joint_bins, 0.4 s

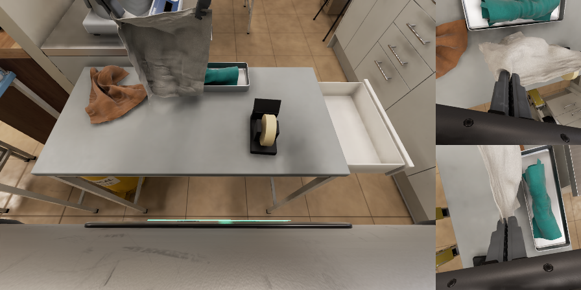R joints 98 14 -82 73 106 -83 -30, 498 33 1066, 0 37 -93, 100 0 0, 2. L joints 96 46 -78 83 108 -94 23, 499 200 1066, 0 -34 -94, -30 -89 33, 3. Torso joints 400. Base. Head 0 62. Camera 104 0 1253, 47 0 -88, 0 -100 0

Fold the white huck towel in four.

121 125 125 125 123 134 126 1 120 131 126 129 124 134 129 10 128 128 128 128 128 128
